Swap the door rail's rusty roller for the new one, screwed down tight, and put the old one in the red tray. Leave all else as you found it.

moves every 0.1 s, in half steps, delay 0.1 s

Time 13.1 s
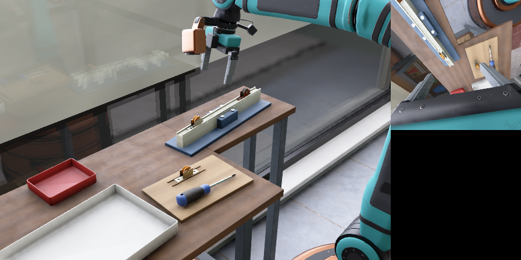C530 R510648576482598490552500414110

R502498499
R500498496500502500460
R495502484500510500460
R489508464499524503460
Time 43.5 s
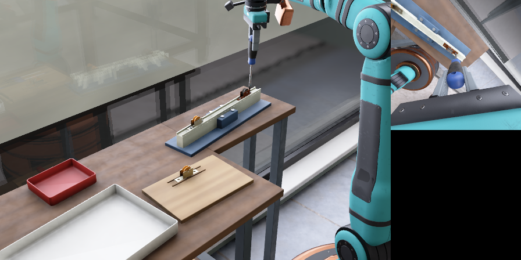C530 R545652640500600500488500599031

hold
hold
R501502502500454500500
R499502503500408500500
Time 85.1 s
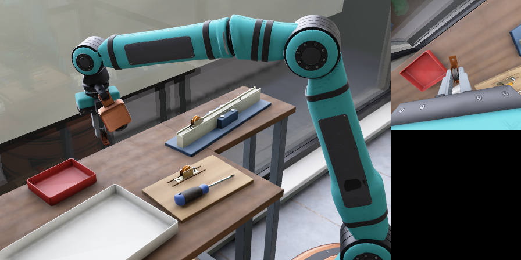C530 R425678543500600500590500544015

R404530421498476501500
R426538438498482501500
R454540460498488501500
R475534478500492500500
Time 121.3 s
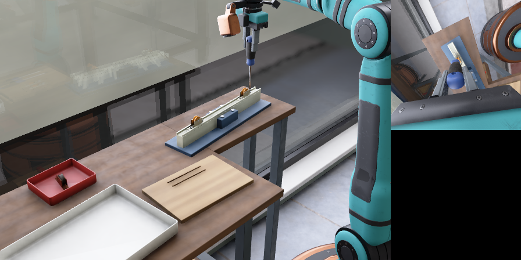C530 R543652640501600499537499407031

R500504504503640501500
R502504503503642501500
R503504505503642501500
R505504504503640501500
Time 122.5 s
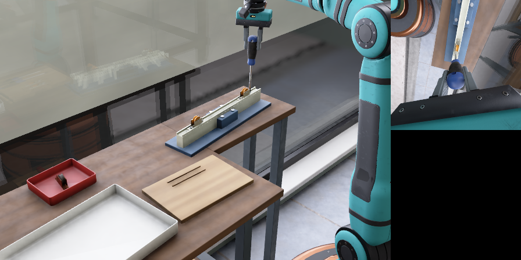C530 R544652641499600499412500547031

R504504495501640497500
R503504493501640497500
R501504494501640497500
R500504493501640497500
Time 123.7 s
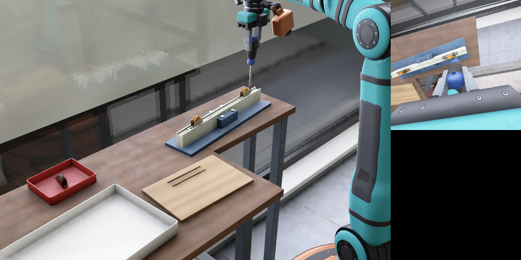C530 R544651640500600500571500571031

R504494502500368500500
R504496502500360500500
R502496503501356502500
R499496503503356501500
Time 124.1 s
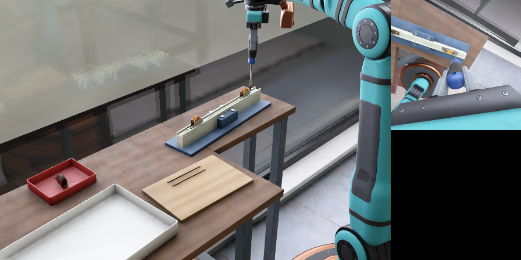C530 R545650640500600499494501600031

R499496503503356501500
R499498503503358501500
R499498503500358500500
R497498502500356500500
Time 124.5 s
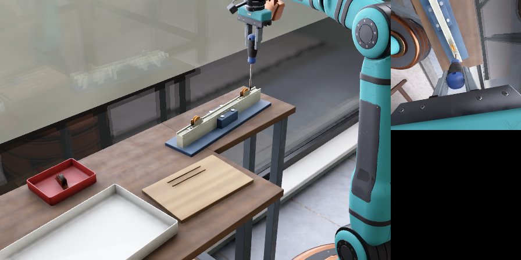C530 R545650641500600500422500563031

R496496500500356500500
R496496500500356500500
R494496499501356502500
R494498499501356502500
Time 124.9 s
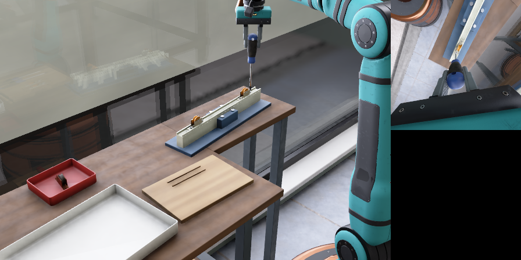C530 R544650642501600500400501495031

R495498496500356500500
R497498495500358500500
R497498495500358500500
R497496495500356500500
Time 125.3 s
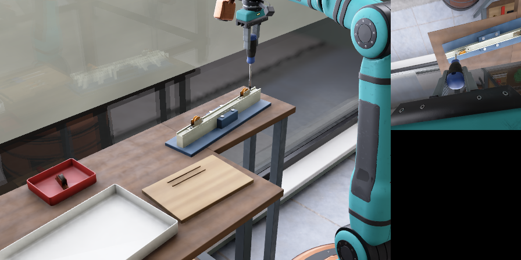C530 R543650641500600501444501417031

R499496494500356500500
R497496492500356500500
R500498493500356500500
R500498493499356498500
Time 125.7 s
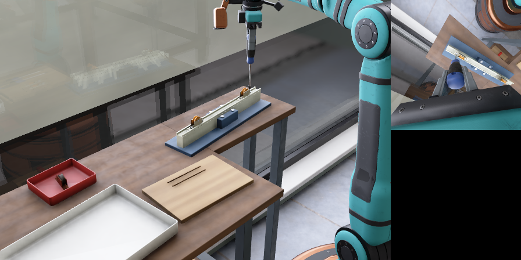C530 R542650641499600501524501403031

R501502494499378498500
R501508494499422498500
R501512497500484500500
R500510500500554500500
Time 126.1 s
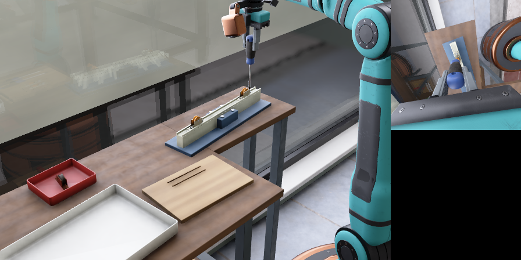C530 R543651640500600500569500428031

R499508503498604501500
R500508504498632501500
R500508504498642501500
R502508503500646500500
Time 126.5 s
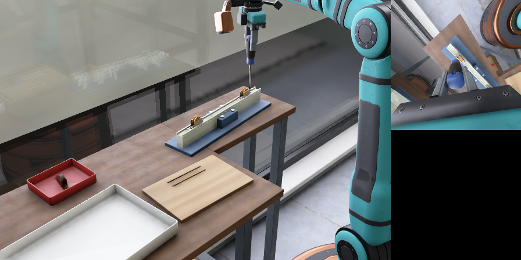C530 R543651641500600500512500401031

R502508503500646500500
R504508502501646502500
R504508502501646502500
R504508500503646501500
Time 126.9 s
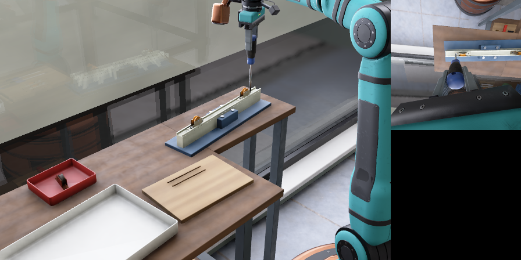C530 R543651642500600499435500424031

R504508500503646501500
R504508500503646501500
R504508500503646501500
R503508498503646501500
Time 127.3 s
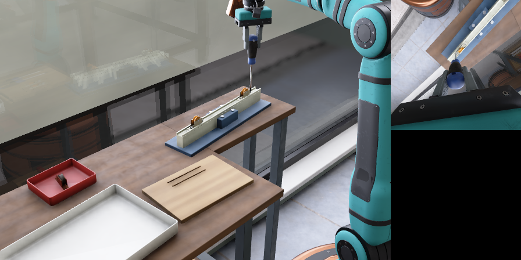C530 R544651642500600499400500497031

R504508495503646501500
R503508493503646501500
R501508494502646499500
R501508494502646499500
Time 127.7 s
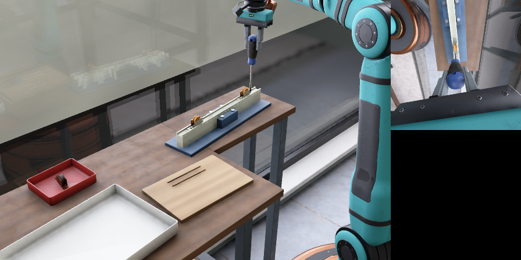C530 R545651641500600499423500564031

R500508496502646499500
R499508494502646499500
R499508494502646499500
R497508495502646499500
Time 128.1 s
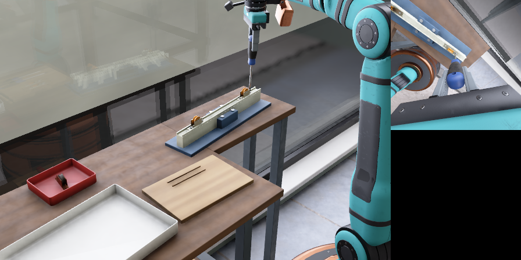C530 R545651640500600499506501600031

R497508495502646499500
R498508497502630499500
R499508498502586499500
R500508500502544499500
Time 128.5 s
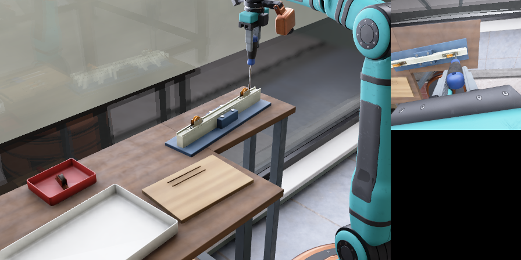C530 R544651639500600499571501570031

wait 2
R502508499
hold
R501502497
R501496497
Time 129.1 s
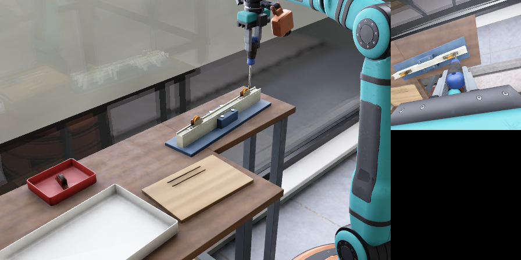C530 R544651639500600499575501566031

R501492497
R501486497
R502484496
hold
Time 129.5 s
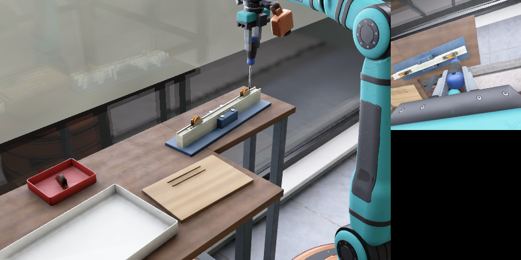C530 R544650639500600500576500565031

R501492497
hold
hold
hold
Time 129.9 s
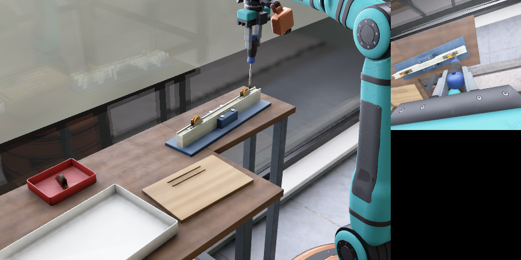C530 R544649639500600500576500565031

R503496501500456500500
R506496501500410500500
R505498504500376500500
R505498504501366502500
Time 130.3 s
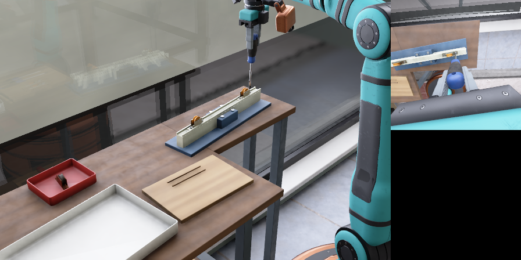C530 R545649640500600499545500589031

R502498503501364502500
R500498504500362500500
R499498503502362499500
R498498504502362499500
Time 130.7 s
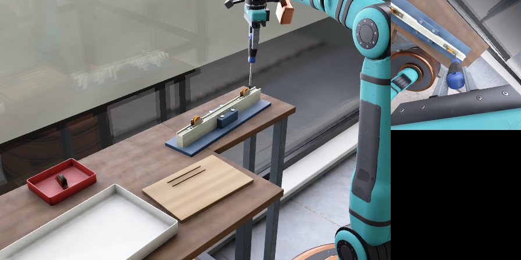C530 R545650641501600499468501595031

R497498502501362502500
R496498500501362502500
R496498500500362500500
R494498499500362500500
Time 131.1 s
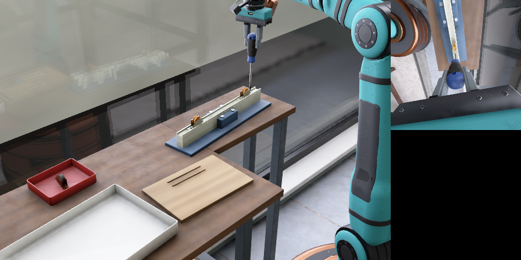C530 R544650641500600500410500543031

R494498499500362500500
R496498498501362502500
R496498498501362502500
R497498495500362500500
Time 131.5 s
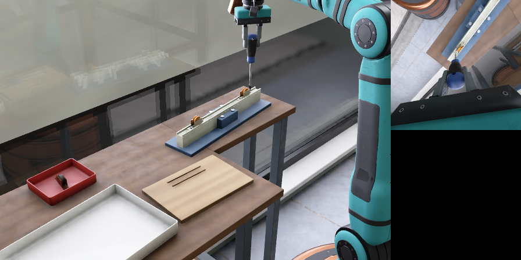C530 R543650641500600501406500465031

R496498493500362500500
R497498492500362500500
R499496494498362501500
R500496493498362501500
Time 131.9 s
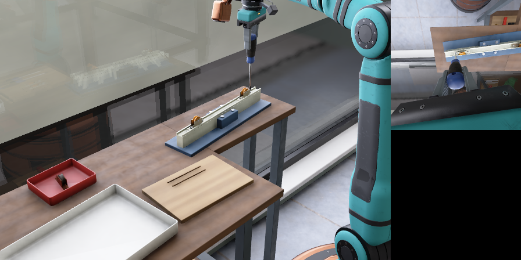C530 R543650641500600501451501413031

R500498493499362498500
R500498493500362500500
R502498492500362500500
R503498493500368500500
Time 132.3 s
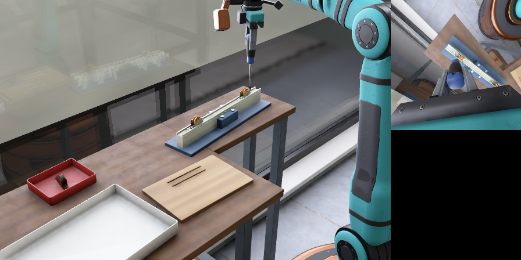C530 R542650640500600500537500407031

R504498495500406500500
hold
R501496497499482498500
hold
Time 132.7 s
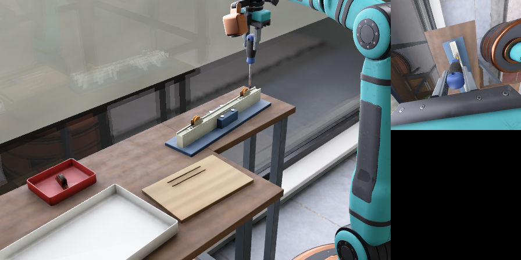C530 R543650639499600500571500430031

hold
hold
R501500497
R499502498
R499506498
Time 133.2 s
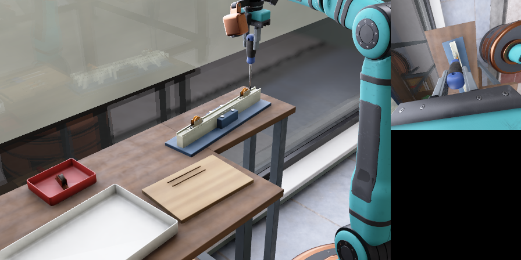C530 R543650639500600500572500431031

R500506500
R502508499
R502508499501508502500
R500506500501544502500
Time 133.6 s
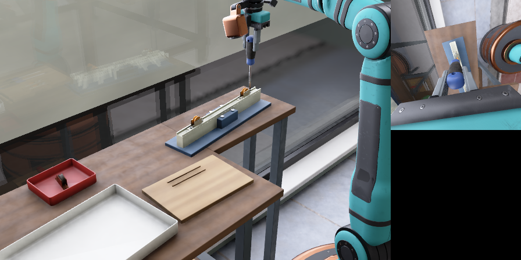C530 R543651640500600500572500430031

R498502501503586501500
R497502502500620500500
R498502504500634500500
R500502504501638502500
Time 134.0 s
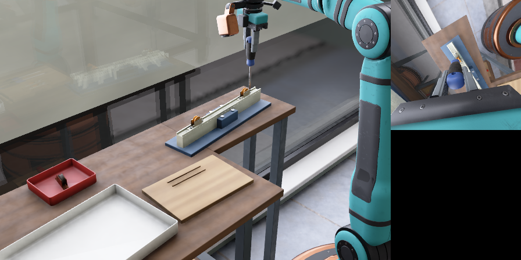C530 R542652640500600500531500405031

R502502503503638501500
R502502503503640501500
R502502503502640499500
R504502502500640500500
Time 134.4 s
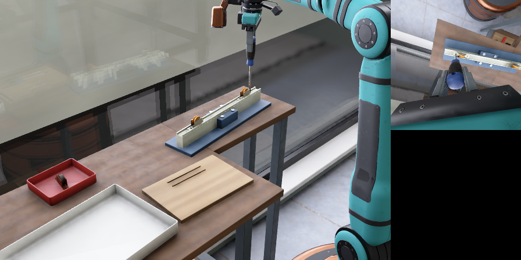C530 R543652641500600500454500411031

R504502502500638500500
R506502501502638499500
R504502500502638499500
R506502499502640499500
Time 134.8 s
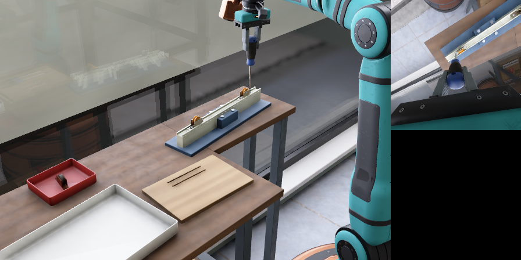C530 R543652641500600500404500471031

R506502499502640499500
R505502497500640500500
R505502497500640500500
R504502495500638500500
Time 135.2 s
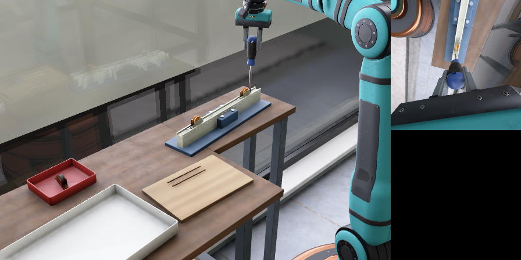C530 R544652641500600500413500549031

R503502493502638499500
R502502492502638499500
R500502493500640500500
R500502493500640500500
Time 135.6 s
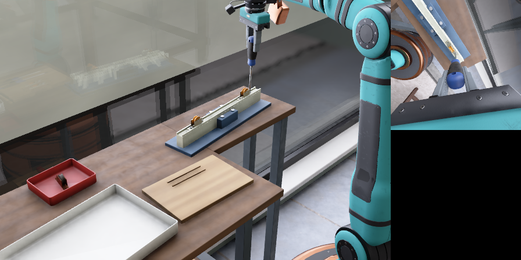C530 R545652641500600500464500593031

R499502494500640500500
R499502494500638500500
R499502494500632500500
R500502496500594500500
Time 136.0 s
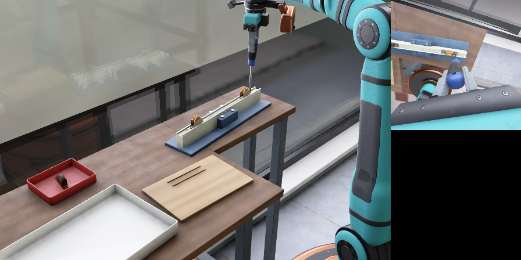C530 R545652640500600500551500586031

R498502497500552500500
hold
hold
hold
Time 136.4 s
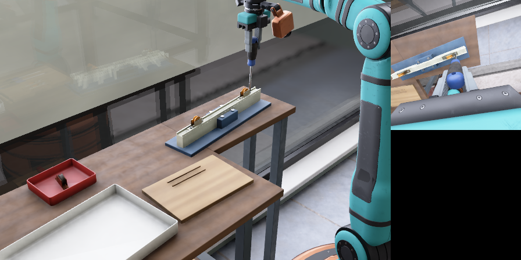C530 R544652639500600500575500566031

hold
R501494497
R502486499501492502500
R502484499501454502500
R503488501501410502500
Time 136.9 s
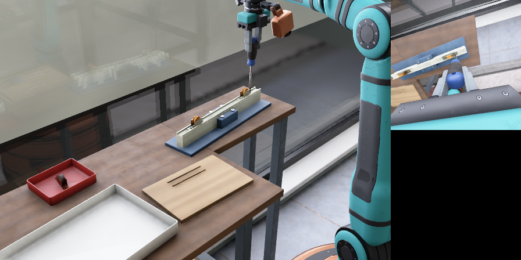C530 R544651640500600500571500571031

R504494502500376500500
R502496503502362499500
R502496503502358499500
R499496503502358499500
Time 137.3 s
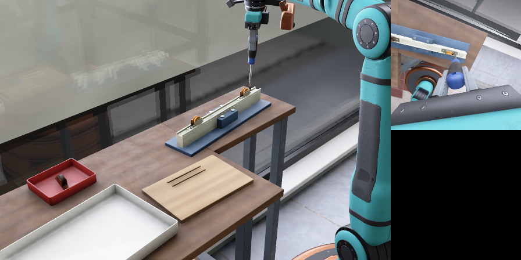C530 R545651640500600500504500600031

R499498503500358500500
R498498504500356500500
R497498502501356502500
R496496500501356502500
